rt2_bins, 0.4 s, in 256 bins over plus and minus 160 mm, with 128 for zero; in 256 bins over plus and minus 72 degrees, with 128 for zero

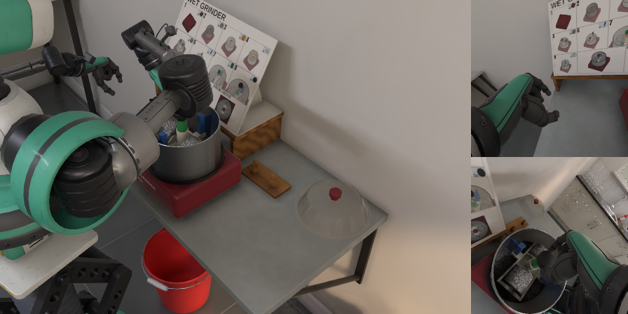R 482 8 265, 0 0 -100, 4 -100 0, 24, tips 14 19 124, 15 72 125, 7 45 63, -10 43 56, -21 41 51. L 526 320 197, 31 -29 -91, -92 -33 -20, 24, tips 15 -20 124, 15 -74 125, 6 -43 74, -10 -41 66, -21 -39 60. Base. Camera -285 -747 1050, 60 45 -67, 60 -80 0

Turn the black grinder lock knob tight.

0 127 128 129 128 128 128 225 119 109 133 126 143 132 128 128 128 128 128 128 128 128 128 128 128 128 128 128 128 191 128 128 128 128 128 128 128 128 128 128 128 128 128 128 128 128 128 128
